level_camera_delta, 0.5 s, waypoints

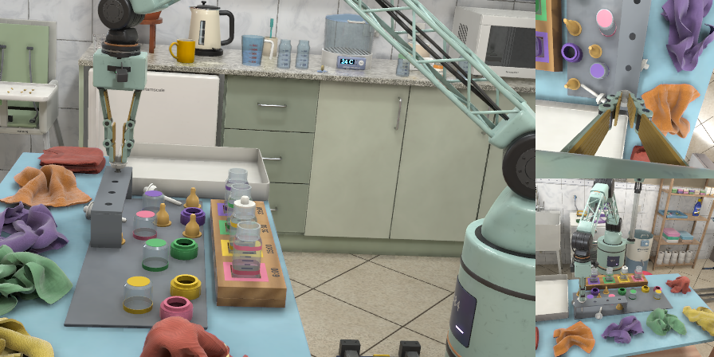R -320 541 1784, -1 100 0, -100 -1 -8, 16. Base. Camera 683, 2 31 95, 100 -8 0

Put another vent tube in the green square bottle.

R514408491500500500494 B500500500
